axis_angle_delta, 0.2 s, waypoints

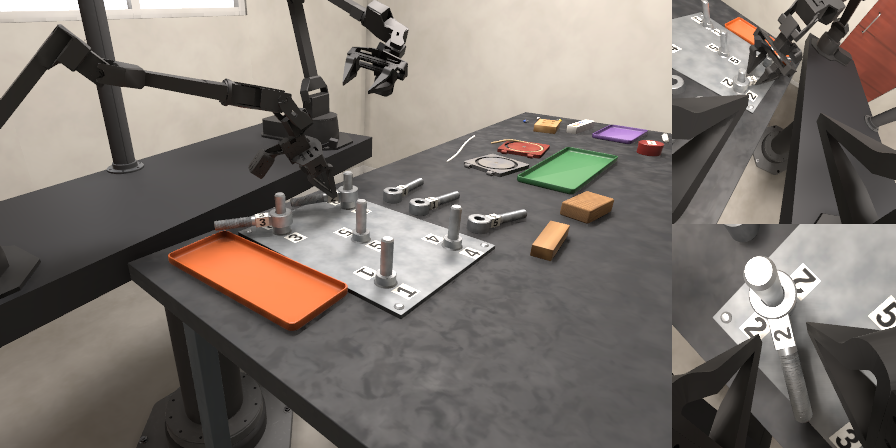R 368 82 43, 30 33 -90, 76 -65 2, 44. L 308 295 215, -5 -88 -47, -98 -5 19, 66. Camera 878 -654 394, -50 75 -43, 83 55 -1

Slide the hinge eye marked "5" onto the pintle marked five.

right position: 0.0 0.1 4.0; rotation: 0.85 -0.52 0.09 0.6
left position: 2.1 -0.4 -0.4; rotation: 0.49 -0.87 0.04 2.6; gripper: 6.3
